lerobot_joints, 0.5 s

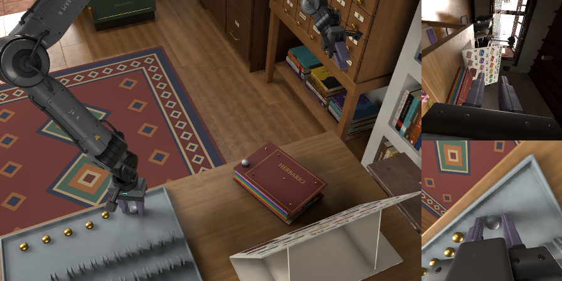R joints 3 72 -70 94 -24 -21 -28, 168 -461 22, 0 0 -100, 86 51 0, 38. L joints 12 62 -73 89 33 33 -42, 430 260 226, 68 -73 -8, -2 -13 99, 29. Torso joints 685. Base. Camera 801 -876 1081, -43 53 -73, 79 62 -2
{"right_j1.pos": 3.2, "right_j2.pos": 72.0, "right_j3.pos": -70.1, "right_j4.pos": 93.7, "right_j5.pos": -23.8, "right_j6.pos": -21.2, "right_j7.pos": -27.8, "right_grip.pos": 40, "left_j1.pos": 11.5, "left_j2.pos": 61.8, "left_j3.pos": -72.6, "left_j4.pos": 89.2, "left_j5.pos": 33.5, "left_j6.pos": 33.3, "left_j7.pos": -42.4, "left_grip.pos": 30, "t1.pos": 685.0, "forward.pos": 0.0, "left.pos": 0.0, "turn_left.pos": 0.0}

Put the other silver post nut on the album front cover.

{"right_j1.pos": 3.3, "right_j2.pos": 72.0, "right_j3.pos": -70.1, "right_j4.pos": 93.6, "right_j5.pos": -23.9, "right_j6.pos": -21.2, "right_j7.pos": -27.8, "right_grip.pos": 0, "left_j1.pos": 11.5, "left_j2.pos": 61.8, "left_j3.pos": -72.6, "left_j4.pos": 89.2, "left_j5.pos": 33.5, "left_j6.pos": 33.3, "left_j7.pos": -42.4, "left_grip.pos": 30, "t1.pos": 685.0, "forward.pos": -0.1, "left.pos": 0.1, "turn_left.pos": 0.0}
